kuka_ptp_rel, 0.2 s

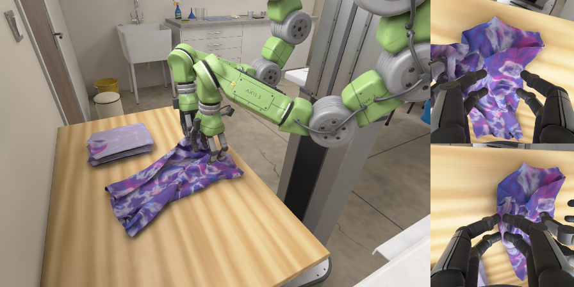R joints -1 -37 52 95 139 144 34, 352 -130 74, -2 26 -97, -8 96 26, 0, tips 19 -8 144, 18 8 143, -18 9 144, -18 -8 143. L joints -38 -32 59 85 54 -138 20, 336 -9 81, 2 -6 -100, -32 95 -6, 57, tips 18 39 146, 18 -35 146, -18 -34 146, -18 35 146. Torso joints 746. Base. Camera 508 552 518, -27 -78 -57, -95 32 1

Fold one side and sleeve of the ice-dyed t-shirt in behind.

R: GRIP(0.0)
L: PTP_REL {A1 -0.32, A2 0.51, A3 -0.54, A4 -0.37, A5 -0.20, A6 0.86, A7 -0.15}
L: GRIP(47.1)
L: SET_thumb({thumb_x 0.0, thumb_y -3.3, thumb_z 0.1})
L: SET_index({index_x 0.0, index_y 2.6, index_z -0.2})
L: SET_middle({middle_x 0.0, middle_y 2.8, middle_z -0.3})
L: SET_ring({ring_x 0.0, ring_y -2.9, ring_z -0.1})
